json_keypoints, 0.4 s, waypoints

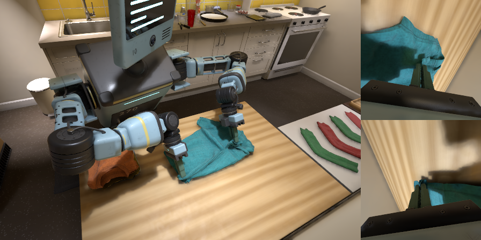R 506 -15 32, 63 -7 -78, -77 8 -63, 3. L 504 287 36, 57 -7 -82, 81 -9 57, 4. Base. Camera 782 -251 648, -58 45 -68, 58 81 4
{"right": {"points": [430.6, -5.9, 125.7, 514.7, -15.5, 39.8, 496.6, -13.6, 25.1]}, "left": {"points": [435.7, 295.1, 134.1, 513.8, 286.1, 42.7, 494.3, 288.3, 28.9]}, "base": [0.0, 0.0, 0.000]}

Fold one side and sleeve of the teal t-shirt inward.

{"right": {"points": [418.4, -4.1, 117.3, 507.1, -14.0, 36.1, 487.8, -11.9, 19.0]}, "left": {"points": [432.9, 294.6, 131.5, 509.5, 285.8, 39.0, 493.2, 287.6, 27.5]}, "base": [0.0, 0.0, -0.001]}
